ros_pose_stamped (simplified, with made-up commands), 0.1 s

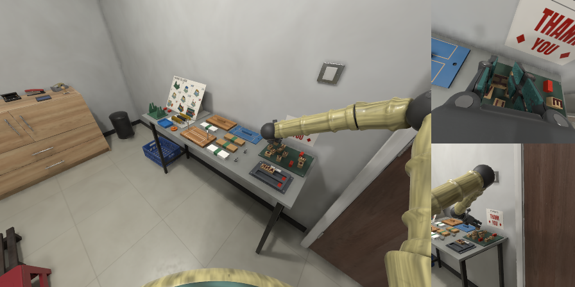R 904 -398 81, 60 -51 -61, -65 -76 0, 32. Base. Camera 136 -2 640, 79 -2 -61, -2 -100 0
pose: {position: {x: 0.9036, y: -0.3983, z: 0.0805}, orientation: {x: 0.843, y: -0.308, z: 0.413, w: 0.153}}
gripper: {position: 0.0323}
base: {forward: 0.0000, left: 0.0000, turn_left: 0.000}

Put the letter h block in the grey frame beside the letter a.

pose: {position: {x: 0.8810, y: -0.3912, z: 0.0845}, orientation: {x: 0.867, y: -0.236, z: 0.420, w: 0.124}}
gripper: {position: 0.0225}
